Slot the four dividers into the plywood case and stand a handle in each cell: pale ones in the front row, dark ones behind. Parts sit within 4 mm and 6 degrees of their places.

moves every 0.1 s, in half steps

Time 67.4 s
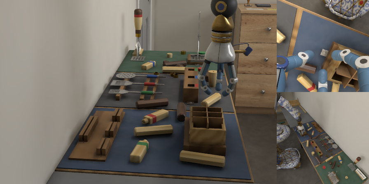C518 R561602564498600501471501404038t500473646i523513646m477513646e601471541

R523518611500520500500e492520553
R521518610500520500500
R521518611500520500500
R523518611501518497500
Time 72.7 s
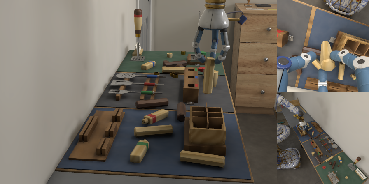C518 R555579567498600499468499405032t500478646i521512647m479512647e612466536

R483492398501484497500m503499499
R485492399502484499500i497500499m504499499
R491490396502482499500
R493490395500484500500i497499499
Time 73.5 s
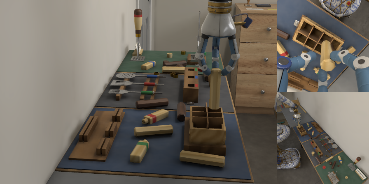C518 R552576524500600503491503400031t500478646i521512647m479512647e616463523

R499520452500492500500
R499516478i495499499
R499506494m505498498
hold
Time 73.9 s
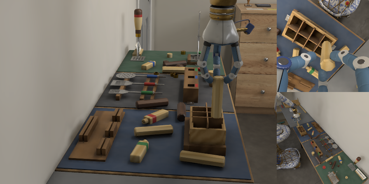C518 R552579518500600503495503400031t500478646i521512647m479512647e614464522

hold
Ri495499498m505499498
Ri494499498
R500500500
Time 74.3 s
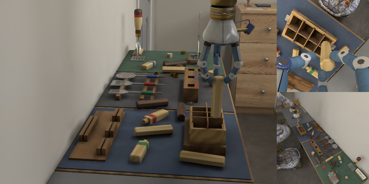C518 R552579518500600503495503400030t500478646i521512647m480511647e614464523

R496506502496494497500
R495514503494490496500
R495526503496492497500m506500498
R498538501
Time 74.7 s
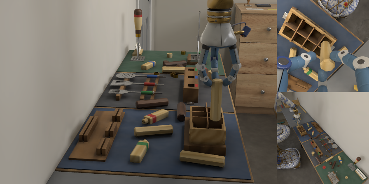C518 R551582518502600500499500400030t500478646i520512647m480511647e610465524

R500550500
R500560500i493498498
R500558500
R503550501
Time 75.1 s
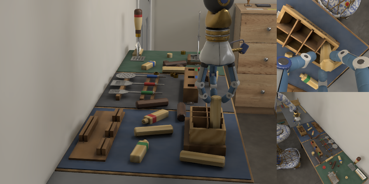C518 R551594518502600500500500400030t500478646i520511647m480511647e600469527

R502528499
R500508500m507500498
hold
Ri493499497
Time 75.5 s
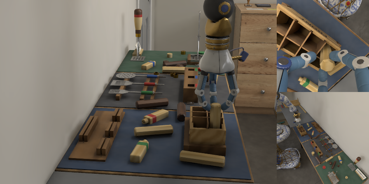C518 R551597518502600500500500400030t500478646i520511647m480512647e598470527

hold
Rm507499498
Ri493500498
hold
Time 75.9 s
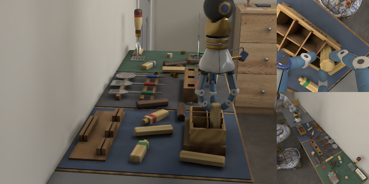C518 R551597518502600500500500400030t500478646i520511646m480512647e598470527

R500504500
R499514498m508499498
R499518498
R500512500
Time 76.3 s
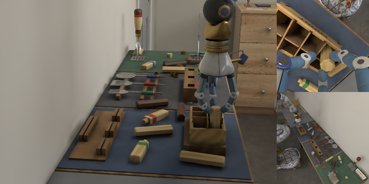C518 R550600518502600500500500400030t500478646i520511647m480512647e595471527

R501506502t500494500i498503498m502502498
Rt500493500i499504498m501503497
R499502503i500504498m500503498
R500500504i500503499m500502499
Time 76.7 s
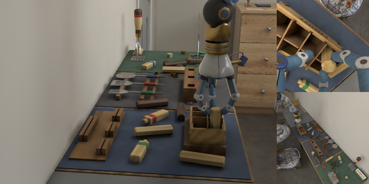C518 R550601518502600500500500400037t500471646i521515645m479514645e595471528

R500498504i501501500m499501500
R502498504i501500500m499501500
R501498502i502500501m498500500
R501498502i503499501m497499501
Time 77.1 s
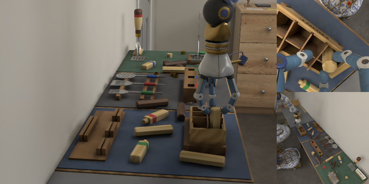C518 R551600519502600500500500400040t500471646i522516645m478515645e595471528

hold
Ri502499501
hold
R500482500t500501500i499499500m501499500
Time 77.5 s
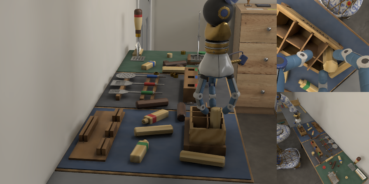C518 R551600519502600500500500400042t500471646i525515647m475514646e595471528

R499452503t500503499i496498499m504498499
R496444524500502500500t500501500i499499500m501500500
R488464563t500503499i496498499m503498499
R482490593500504500500t500500501i500500501m499500501
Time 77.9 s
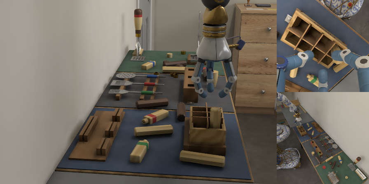C518 R549591528501600500499500400036t500473646i522513646m478513646e602468529

R481504606t500501500i497498500m502498500
R481510606500504500500t500499501i502501501m499501501
R480510604500504500500
R481512606501504502500i502501500
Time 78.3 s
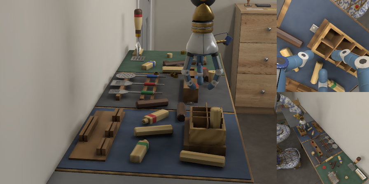C518 R545593550502600499496500400038t500473647i523513647m477513647e599471538

R481512606501504502500
R481512606
R480510604501504502500
R481510602
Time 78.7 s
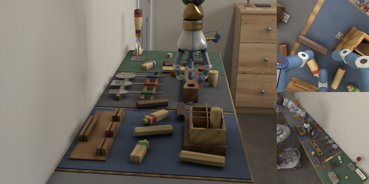C518 R541595572501600499493499400038t500472647i524513646m477514647e596477549

R483510605503504501500
R481512606503504501500
R480512604501504502500
R482512603501504502500
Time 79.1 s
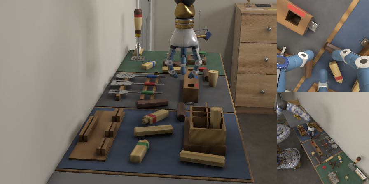C518 R538598595501600499490499400038t500472647i524513646m477514647e593485561

R482510603
R480510604503504501500
R480512604
R480512604501504502500
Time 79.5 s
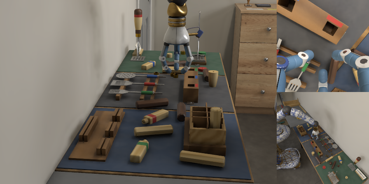C518 R534600617501600499488500401038t500472647i524513646m477514647e590497572

R481512602501504502500
R484518583
R488526559503502501500
R491526533
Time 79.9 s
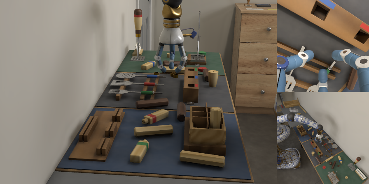C518 R531604633501600499486500401038t500472647i524513646m477514647e586512580

R495514513
hold
hold
hold
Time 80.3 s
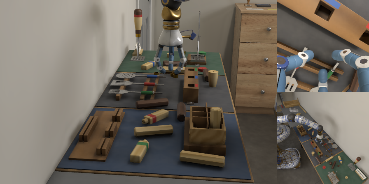C518 R531606634500600500486500401038t500472647i524513646m477514647e586515581

hold
B500498500
B501492500
B502484500
B504475500
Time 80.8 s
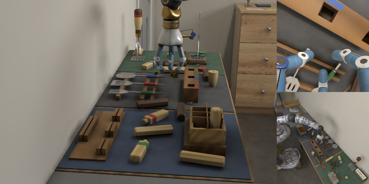C518 R531605637500600500486500401038t500472647i524513646m477514647e586515584

B505467500
B506459500
B507453500
B507449501
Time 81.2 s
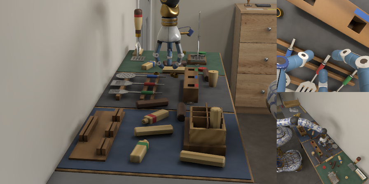C518 R531605654500600500486500401038t500472647i524513646m477514647e585515601

B508445501
B508442500
B509441500
B508441500
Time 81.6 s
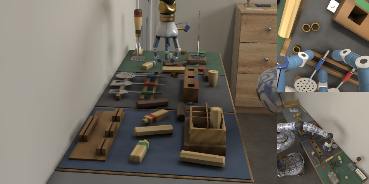C518 R530606678500600500486500401038t500472647i524513646m477514647e585515625

B508442500
B508444500
B508449500
B507454501
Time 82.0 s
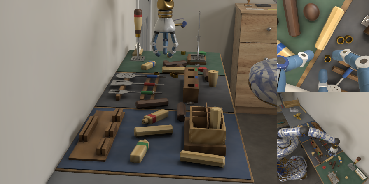C518 R530606702500600500486500401038t500472647i524513646m477514647e584515649

B506461501
B504468500
B503476500
B502485500
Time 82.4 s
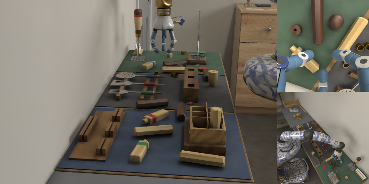C518 R529606716500600500486500401038t500472647i524513646m477514647e584515663

B501493500
hold
hold
hold
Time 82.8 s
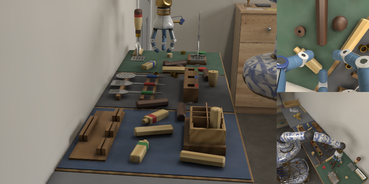C518 R529605718500600500486500401038t500472647i524513646m477514647e584515665

hold
R499518503
R498536505
R496542506
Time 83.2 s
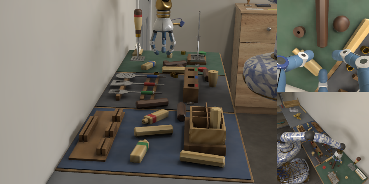C518 R529609718500600500486500401038t500472647i524513646m477514647e583517666

R498536505
R499520503
hold
hold
hold
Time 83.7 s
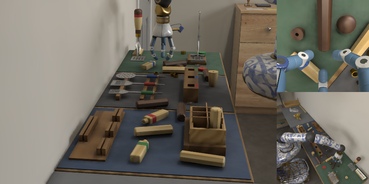C518 R529614719500600500486500401038t500472647i524513646m477514647e582521667

R506506499
R513514499
R511520499
R504524500
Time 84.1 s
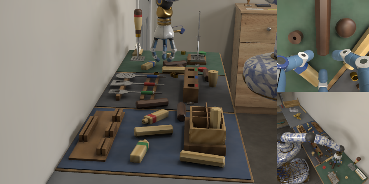C518 R530617719500600500486500401038t500472647i524513646m477514647e583521667

R500526500
R500528500t500503500i498499500m502498500
R500524500t500502499m502498499
R500518500501500502500t500503499i496498499m504497499
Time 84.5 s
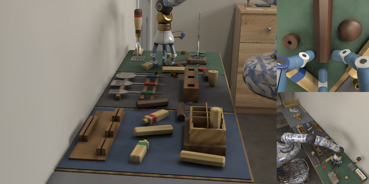C518 R530622719500600500486500401035t500474647i522513646m478512646e582524668

Rt500503500i497498500m502499500
Rt500503499i497498499m503499499
R500500500
Rt500503499i497498499m503499499
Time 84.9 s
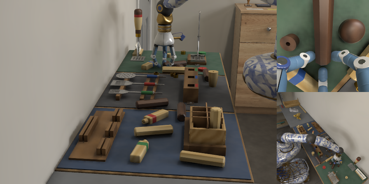C518 R530624719500600500486500401031t500476646i521512646m481511645e583525668

hold
Ri497497499
R500496500
R503472501499500498500
R505444502501500497500
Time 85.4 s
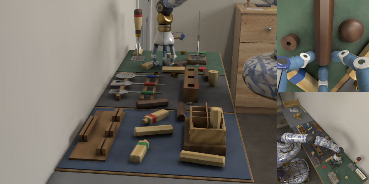C518 R531622719500600500486500401029t500476646i520513646m483510645e583524668

R506422504501500497500
R511414504502500495500
R514412507501500493500
R517418508501500493500
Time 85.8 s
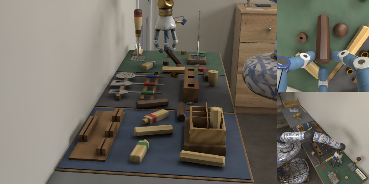C518 R533604720503600502486502401029t500476646i520513646m483510645e585514665

R516432506502500495500
R513448505
R506468504501500497500
hold
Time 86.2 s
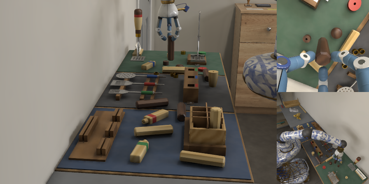C518 R536593721506600503486504401029t500476646i520513646m483510645e587508664

hold
hold
R501496464500502500500t500504499i497495498m501499500
R503494426499504498500t500505499i496495498m502498499
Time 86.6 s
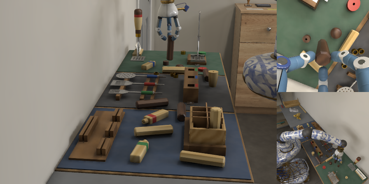C518 R535593719506600503486504401029t500476646i520512646m483510645e587506662

R503490399499506498500i495495498m503498499
R502488391499506498500t500505498
R501488389500506500500i495494497
R502490386497506499500i496494498
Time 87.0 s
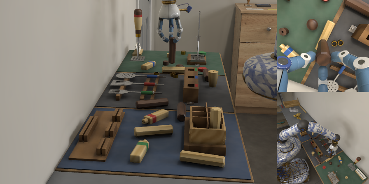C518 R536591697507600503482504402026t500477646i520513646m486508644e589491651

R504490386497506499500
R503490388499506498500
R502488386499506498500
R501488385497508499500
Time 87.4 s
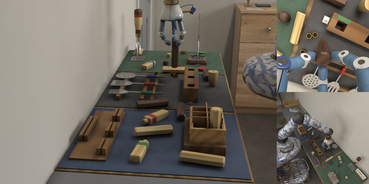C518 R536589673507600503477504403026t500477646i520513646m486508644e591481639

R503490388497508499500
R503490388499506498500
R501490389499506498500
R500488387499506498500
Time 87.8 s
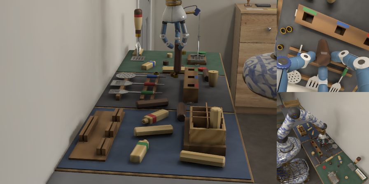C518 R536587649507600502472504404026t500477646i520513646m486508644e593475628

R502488386497506499500
R502490386497506499500
R501490389499506498500
R501490389499506498500
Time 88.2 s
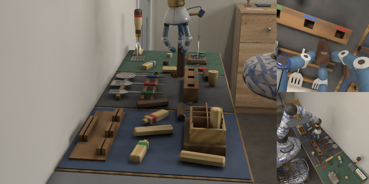C518 R537585624508600502468504405026t500477646i520513646m486508644e595472618

R503490388499506498500
R503490388499506498500
R501490389497506499500
R501490389497506499500
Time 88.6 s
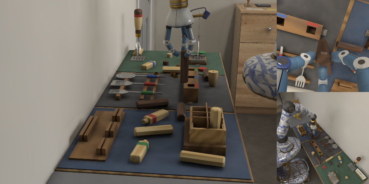C518 R537583600509600501464504407026t500477646i520513646m486508644e595471610

R503490388499506498500
R501490389499506498500
R502490386499506498500
R501490389498506501500
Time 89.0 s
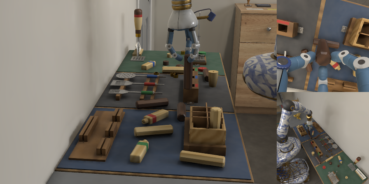C518 R537581576510600501460504409026t500477646i520513646m486508644e592472602

R501492389498506501500
R501490389499506498500
R502490386499506498500
R503490388498506501500
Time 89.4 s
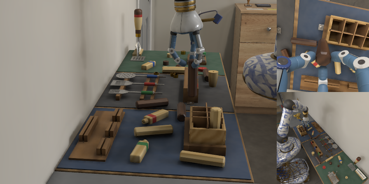C518 R537579552510599500455505411026t500477646i520513646m486508644e588475593

R503490388498508501500
R502492391
R502492391499506498500i496493497
R502494397499506498500
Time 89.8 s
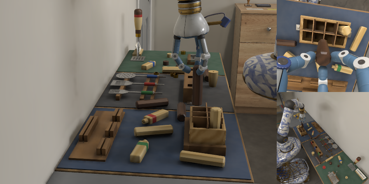C518 R538577529511599500451505413026t500477646i520513646m486508644e583481581

R501506418498504501500
R500518445498504501500
R499516474
hold
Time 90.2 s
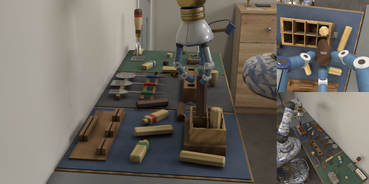C518 R538579516511599499449505414026t500477646i520512646m486508644e580487574

R501500502
hold
hold
R500508504500502500500
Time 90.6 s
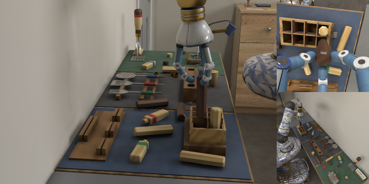C518 R538579516511599499449504414026t500477646i520512646m486508644e580487574

R501518506501504502500
R501528506
R501538502
R500552500
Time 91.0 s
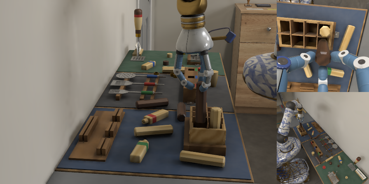C518 R538585517510599499447504415026t500477646i520512646m486508644e579488573

R500562500
R503558501
R503550501500500500500
R500528500
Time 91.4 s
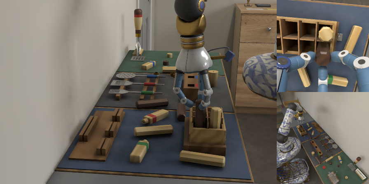C518 R538597517511599499447505415026t500477646i520512646m486508644e575493571

R500508500500500500500
hold
hold
R500508500
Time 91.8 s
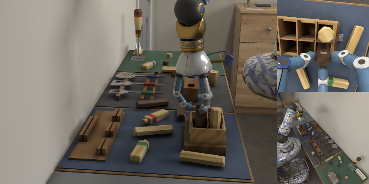C518 R538598517511599499447505415026t500477646i520512646m486508644e575493570

R498514501
R498514501
R500510500t500504499i497495499
R500504500t500501500i499498500
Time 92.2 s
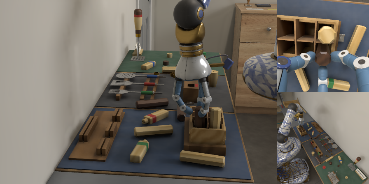C518 R538601517511599499447505415026t500477646i520512646m486508644e574495570

R497502499t500499500i501500500
R496500500t500499500i501501500m499501500
R496500500t500498499i502501499m498501500
R496498502t500498499m497502500
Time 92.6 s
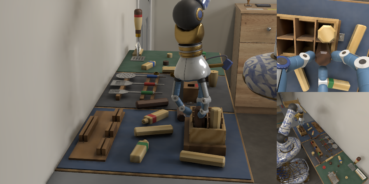C518 R537601517511599499447505415029t500475646i522513646m485509644e574495570

R496498502t500496500i503501500m496502500
Rm494503501
R500498500m493504502
hold
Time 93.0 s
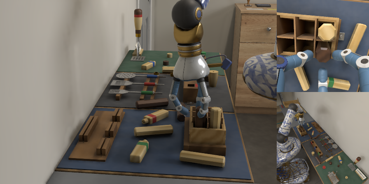C518 R537601517511599499447505415038t500472646i524514646m480512645e574495570

Rm496502501
R500496500t500498500i502501500m496502501
R501470502500502500500
R499444507500506500500
